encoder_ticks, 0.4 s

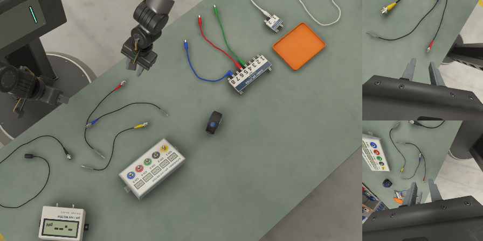R joints 136 10 -119 133 -28 3 -86, 373 11 218, 12 41 -90, -84 -44 -31, 30. L joints -51 129 36 139 -43 2 99, 368 283 90, 2 -26 -96, -93 -37 8, 34. Torso joints 715. Camera 1001 -91 1748, -22 23 -95, 57 82 6
3601,2157,697,3557,1727,2081,1064,30,1465,3520,2453,3627,1560,2072,3175,34,715

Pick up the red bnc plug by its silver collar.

3561,2155,684,3584,1759,1973,1199,30,1408,3526,2436,3634,1627,2007,2986,34,714
